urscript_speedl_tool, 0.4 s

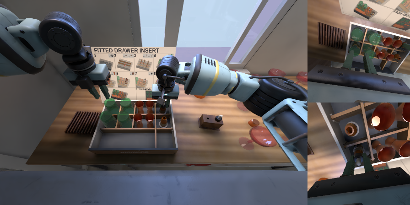R 49 415 309, 0 100 1, -100 0 5, 24. L -200 295 265, 1 100 1, 100 -1 1, 30. Base. Head 0 52. Camera 494, 0 79 62, 100 0 0

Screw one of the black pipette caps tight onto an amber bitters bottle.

speedl(in_tool([0.000, 0.000, 0.003, 0.01, 0.02, 2.03]), a=5) # right
rq_move(255) # right
speedl(in_tool([0.000, 0.000, 0.000, 0.00, 0.00, 0.00]), a=5) # left
rq_move(186) # left
set_base([0.000, 0.000, 0.000])
set_head([0.00, 0.00])
